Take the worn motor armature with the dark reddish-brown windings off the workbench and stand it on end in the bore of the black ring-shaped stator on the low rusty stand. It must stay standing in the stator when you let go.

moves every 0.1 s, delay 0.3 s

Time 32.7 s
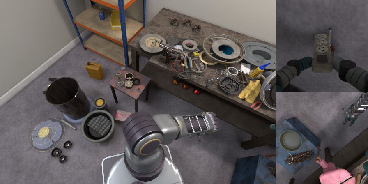C560 R681669276500600500478500597202t500381732i537616735m500616735r463616735e602545205 L652886356515597518401515503039t500535731i537376733m500468734r463375732e600699316

L491497500501500503500
L491497500501500503500
L491498500
L491497501500500502500
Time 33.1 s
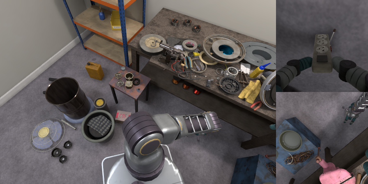C560 R681669276500600500478500597202t500381732i537616735m500616735r463616735e602545205 L648886356512598518401512503039t500535731i537376733m500468734r463375732e601698316

L490498501500500503500
L490498500
L491498500500499502500
L492497500500499502500
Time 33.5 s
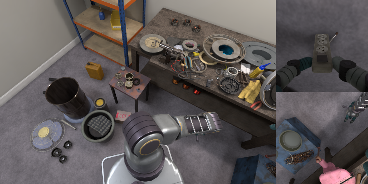C560 R681669276500600500478500597202t500381732i537616735m500616735r463616735e602545205 L644886356509598518400509503039t500535731i537376733m500468734r463375732e601697315

hold
L498498500
hold
hold
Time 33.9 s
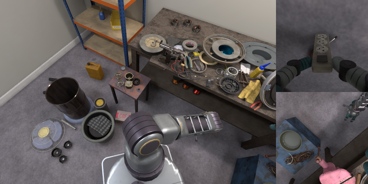C560 R681669276500600500478500597202t500381732i537616735m500616735r463616735e602545205 L640886356506598518400506502039t500535731i537376733m500468734r463375732e602696316

L503496497501504500500
L507496494501508500500
L512496492501511500500
L514496492501514500500
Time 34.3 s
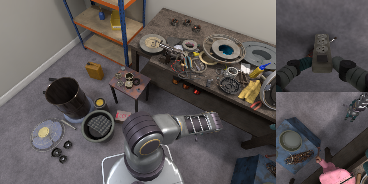C560 R681669276500600500478500597202t500381732i537616735m500616735r463616735e602545205 L640886356506598518400505502039t500535731i537376733m500468734r463375732e601697316

L515496496502516500500
L513497499504516500500
L512497501504515499500
L513497502504515499500
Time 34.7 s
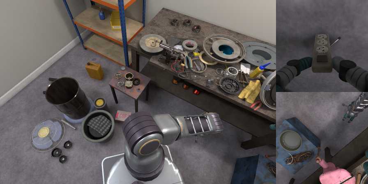C560 R681669276500600500478500597202t500381732i537616735m500616735r463616735e602545205 L644885354508598518402505518039t500535731i537376733m500468734r463375732e602696314

L513497503505516499500
L512498502505516499500
L512498502505516499500
L511498504505515498500
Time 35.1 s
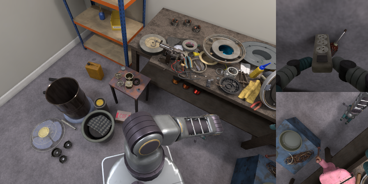C560 R681669276500600500478500597202t500381732i537616735m500616735r463616735e602545205 L650885354513597520409503541039t500535731i537376733m500468734r463375732e602698312

L508499506505512497500
L505500508504510495500
L503500510504509495500e494510498
L501500513505509494500e492510504
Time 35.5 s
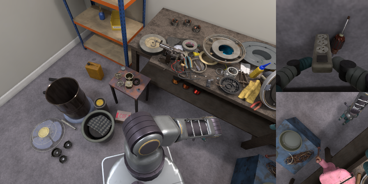C560 R681669276500600500478500597202t500381732i537616735m500616735r463616735e602545205 L656885355518596523421500562039t500535731i537376733m500468734r463375732e601700310

L500501517506509494500e490511510
L497500520505504495500e489510515
L495499519500496498500e491506516
L496496517496490500500e493503515
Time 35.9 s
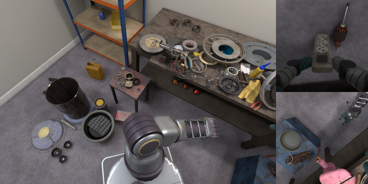C560 R681669276500600500478500597202t500381732i537616735m500616735r463616735e602545205 L658886359528593525431501572039t500535731i537376733m500468734r463375732e599703310

L497495515495488500500
L499495512494488500500
L499495511494488500500
L498496511495488500500
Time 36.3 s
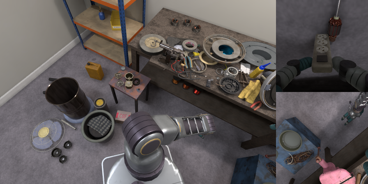C560 R681669276500600500478500597202t500381732i537616735m500616735r463616735e602545205 L657887367530592527429503570039t500535731i537376733m500468734r463375732e596704316

L497496510496488500500
L497496509496488500500
L497496508497488500500
L496496508497488500500
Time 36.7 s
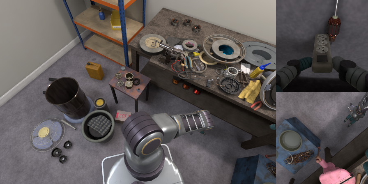C560 R681669276500600500478500597202t500381732i537616735m500616735r463616735e602545205 L657886372526594524418508556039t500535731i537376733m500468734r463375732e594704321

L495497507497487500500
L495496508497487500500
L493497507498488499500
L493496507498488499500
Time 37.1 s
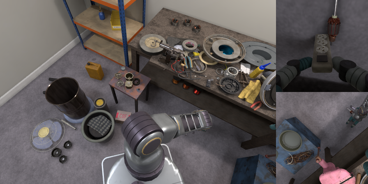C560 R681669276500600500478500597202t500381732i537616735m500616735r463616735e602545205 L655886376521595523409511539039t500535731i537376733m500468734r463375732e593706322

L491497506498488499500
L492496505498488499500
L490497505498487499500
L492496505498488500500
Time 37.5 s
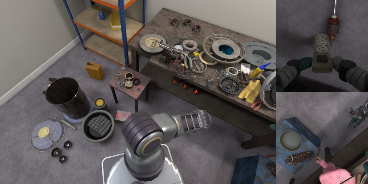C560 R681669276500600500478500597202t500381732i537616735m500616735r463616735e602545205 L653886379518596522403513521039t500535731i537376733m500468734r463375732e592707323

L493497504498491500500
L496496503498494500500
hold
hold
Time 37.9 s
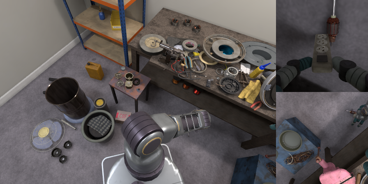C560 R681669276500600500478500597202t500381732i537616735m500616735r463616735e602545205 L649886381515596522401515502039t500535731i537376733m500468734r463375732e591707323

L499497499
hold
hold
hold
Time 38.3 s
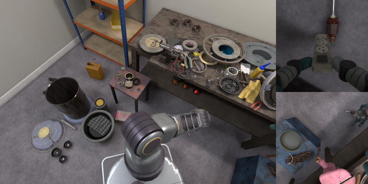C560 R681669276500600500478500597202t500381732i537616735m500616735r463616735e602545205 L649886382514597521401515496039t500535731i537376733m500468734r463375732e591707324

L499496500
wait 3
L502496496500498498500
L506495492500497497500
L507495488
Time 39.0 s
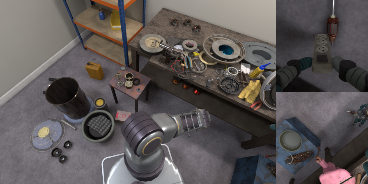C560 R681669276500600500478500597202t500381732i537616735m500616735r463616735e602545205 L649885382514597521401515496039t500535731i537376733m500468734r463375732e591707324

L505496485499499500500
L502497485
L502497487499500501500
L501497488499500502500
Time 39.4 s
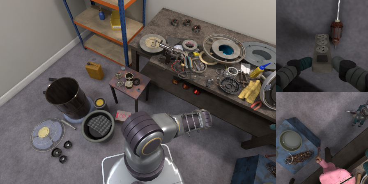C560 R681669276500600500478500597202t500381732i537616735m500616735r463616735e602545205 L651885378516596521402518493039t500535731i537376733m500468734r463375732e593705323

L500497489
L496497492499501502500
L491497496500501503500
L488498498500501504500
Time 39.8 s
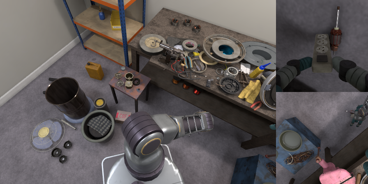C560 R681669276500600500478500597202t500381732i537616735m500616735r463616735e602545205 L652885373514597520401516493039t500535731i537376733m500468734r463375732e595705320

L487498498500500504500
L488497499500500503500
L489497499500500503500
L488498499499501504500
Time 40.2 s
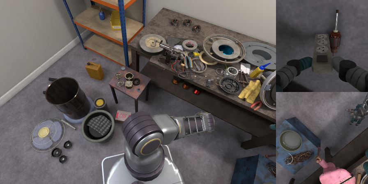C560 R681669276500600500478500597202t500381732i537616735m500616735r463616735e602545205 L648885371510598519401511494039t500535731i537376733m500468734r463375732e596704318

L488498499500501504500
L489497500500500503500
L490497499500500503500
L493497500
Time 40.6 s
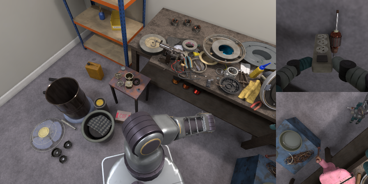C560 R681669276500600500478500597202t500381732i537616735m500616735r463616735e602545205 L643885371506598518400507494039t500535731i537376733m500468734r463375732e596703317

hold
L499497500
hold
hold
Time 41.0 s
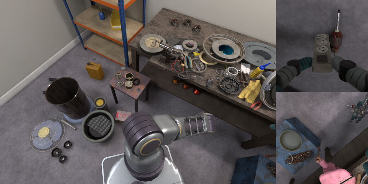C560 R681669276500600500478500597202t500381732i537616735m500616735r463616735e602545205 L640886371503598518400504495039t500535731i537376733m500468734r463375732e597703317

hold
hold
hold
hold
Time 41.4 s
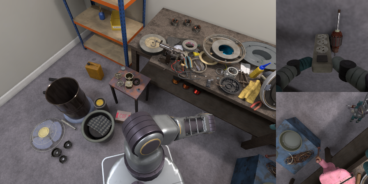C560 R681669276500600500478500597202t500381732i537616735m500616735r463616735e602545205 L640886371502598518400503495039t500535731i537376733m500468734r463375732e597703317

hold
hold
L495497499500500501500
L491497499
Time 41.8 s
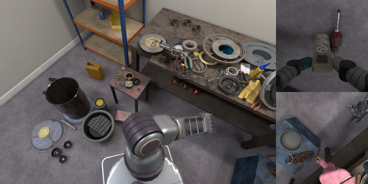C560 R681669276500600500478500597202t500381732i537616735m500616735r463616735e602545205 L640886371502598518400503495039t500535731i537376733m500468734r463375732e597703317

L488497499500500501500
L486497499500500502500
L483498498500500503500
L482498498500500503500
L481497499500500504500
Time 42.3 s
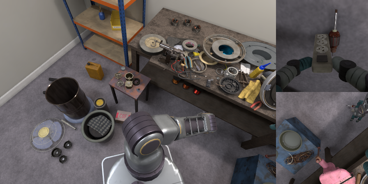C560 R681669276500600500478500597202t500381732i537616735m500616735r463616735e602545205 L637885371502598518400503495039t500535731i537376733m500468734r463375732e598701317

L480497499500500504500
L480498498500500504500
L480498498
L480497498500500503500
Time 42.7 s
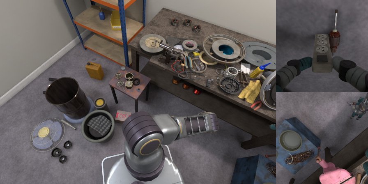C560 R681669276500600500478500597202t500381732i537616735m500616735r463616735e602545205 L630886370498598518400499495039t500535731i537376733m500468734r463375732e599699317

L479497499
L480497499
L479497500
L479497500499500502500
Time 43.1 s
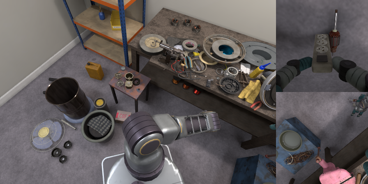C560 R681669276500600500478500597202t500381732i537616735m500616735r463616735e602545205 L622886369495598519400496495039t500535731i537376733m500468734r463375732e600697317

L479498499
L480498500
L480498499
L480497499
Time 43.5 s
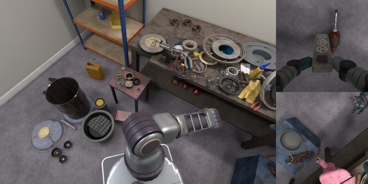C560 R681669276500600500478500597202t500381732i537616735m500616735r463616735e602545205 L613886369495598518400495496039t500535731i537376733m500468734r463375732e601694321

L480497499500500501500
L481497499
L481498500
L484497500
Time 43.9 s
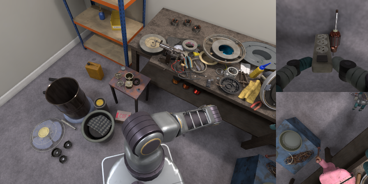C560 R681669276500600500478500597202t500381732i537616735m500616735r463616735e602545205 L605886369494598518400494496039t500535731i537376733m500468734r463375732e601692325

L488497500
L489497500500500501500
L489498499
L490498499
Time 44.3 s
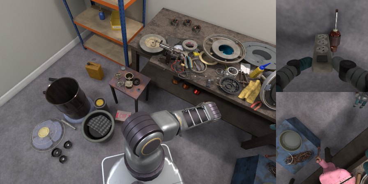C560 R681669276500600500478500597202t500381732i537616735m500616735r463616735e602545205 L598886368494598518400494496039t500535731i537376733m500468734r463375732e600691329

L490498499
L494498499
hold
hold
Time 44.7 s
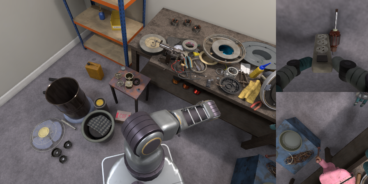C560 R681669276500600500478500597202t500381732i537616735m500616735r463616735e602545205 L593886368493598518400494496039t500535731i537376733m500468734r463375732e599690331

hold
L500497500500501500500
hold
L500498500500500499500
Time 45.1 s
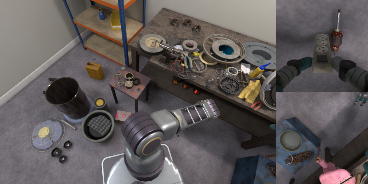C560 R681669276500600500478500597202t500381732i537616735m500616735r463616735e602545205 L592886368493598518400493496039t500535731i537376733m500468734r463375732e599690332

hold
hold
hold
hold
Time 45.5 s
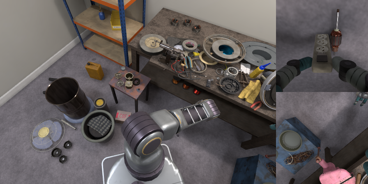C560 R681669276500600500478500597202t500381732i537616735m500616735r463616735e602545205 L592886368493598518400494497039t500535731i537376733m500468734r463375732e599690332

L495497500
L491497500
L487498499
L486498499m500538485r500501500
L483498498500501500500
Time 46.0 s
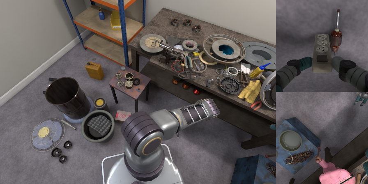C560 R681669276500600500478500597202t500381732i537616735m500616735r463616735e602545205 L591886368494598518400494496039t500535731i537376733m500468734r463375732e598690333

L481498498e493501512
L479498498
L480498499
L481498499
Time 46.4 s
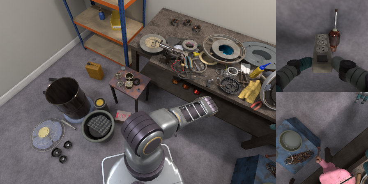C560 R681669276500600500478500597202t500381732i537616735m500616735r463616735e602545205 L586885368494598518400495497039t500535731i537376733m500468734r463376732e597690337

L481498499
L480498498500501500500
L481498498
L480498498500502501500
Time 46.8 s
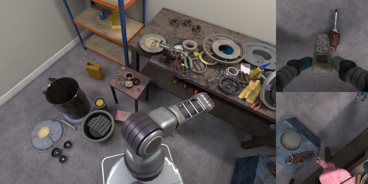C560 R681669276500600500478500597202t500381732i537616735m500616735r463616735e602545205 L578886367495598519400495498039t500535731i537376733m500468734r463376732e593689343

L481498499500502501500
L480498499499502501500
L480498500500502500500
L481498499500502500500
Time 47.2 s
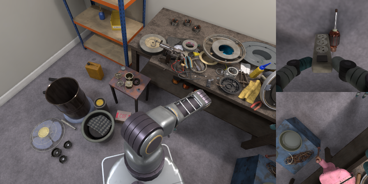C560 R681669276500600500478500597202t500381732i537616735m500616735r463616735e602545205 L570886367496598519400496500039t500535731i537376733m500468734r463376732e590690347

L483498498500502501500
L487498499
L488498499500501501500
L489498499
